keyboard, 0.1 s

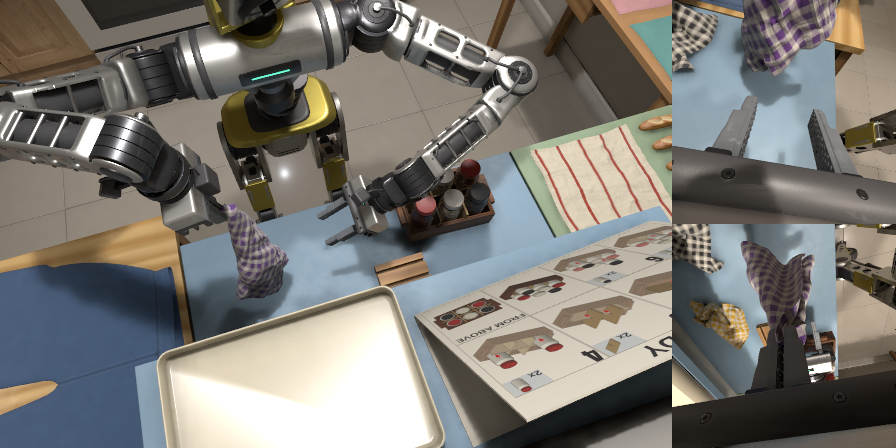R -208 611 280, 19 98 6, -28 -1 96, 3. L -49 841 348, -79 57 -24, -29 0 96, 50. Base. Camera 1849, -4 92 39, 100 4 0

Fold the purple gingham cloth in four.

R> z2
